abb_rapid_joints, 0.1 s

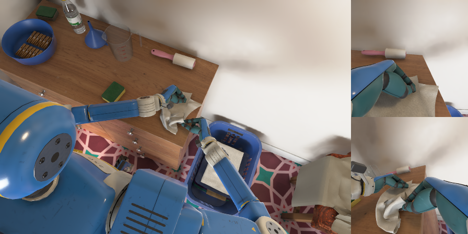R joints 11 66 -56 106 22 5 101, 447 -165 836, 1 87 -50, 100 -5 -7, 0, tips 15 39 126, 16 53 126, 6 45 63. L joints 24 12 -53 86 -13 -46 109, 558 -111 814, 24 -67 -70, -94 -34 0, 0, tips 14 -42 123, 17 -49 125, 6 -45 63. Torso joints 672. Base. Camera 104 -253 1791, 34 14 -93, 41 -91 2
T_ROB_R: MoveAbsJ [10.9,66.1,-55.5,106.2,21.5,4.9,100.9], vmax, fine, tool0;
T_ROB_R: g_MoveTo 0.0;
T_ROB_R: Set_thumb [14.9,38.8,125.5];
T_ROB_R: Set_index [16.3,53.0,126.0];
T_ROB_R: Set_middle [6.4,44.8,62.9];
T_ROB_L: MoveAbsJ [23.9,11.8,-53.0,85.9,-12.9,-46.1,108.6], vmax, fine, tool0;
T_ROB_L: g_MoveTo 0.0;
T_ROB_L: Set_thumb [14.5,-41.8,123.2];
T_ROB_L: Set_index [17.2,-48.9,124.9];
T_ROB_L: Set_middle [6.4,-44.8,62.9];
Set_torso [672.3];
Set_base [0.0,0.0,0.0];

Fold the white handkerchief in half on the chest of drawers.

T_ROB_R: MoveAbsJ [10.6,67.6,-55.3,108.9,23.3,1.7,102.5], vmax, fine, tool0;
T_ROB_R: Set_thumb [15.8,53.9,120.7];
T_ROB_R: Set_index [18.1,39.9,121.5];
T_ROB_R: Set_middle [6.4,44.8,62.8];
T_ROB_L: MoveAbsJ [23.9,11.8,-53.0,85.4,-13.0,-46.1,108.6], vmax, fine, tool0;
T_ROB_L: Set_thumb [20.9,-79.2,100.9];
T_ROB_L: Set_index [25.1,-11.2,99.2];
T_ROB_L: Set_middle [6.4,-44.6,63.4];
